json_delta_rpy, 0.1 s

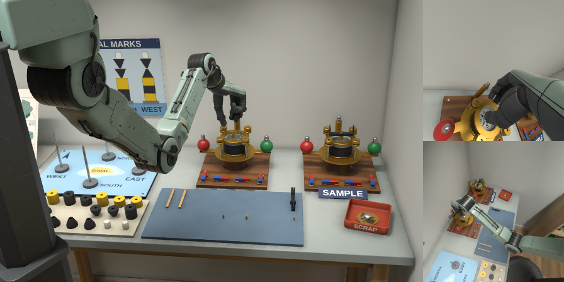R 764 174 184, 0 0 -100, 99 -10 1, 30, tips 19 32 149, 30 81 150, 9 81 150, -13 49 79. Base. Camera -397 -781 878, 66 59 -46, 64 -76 -6

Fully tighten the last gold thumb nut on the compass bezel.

{"arm": {"position": {"x": -1.3, "y": -5.8, "z": -0.8}, "rotation": {"roll": -0.3, "pitch": 0.0, "yaw": 7.6}, "grip": 0.27}}
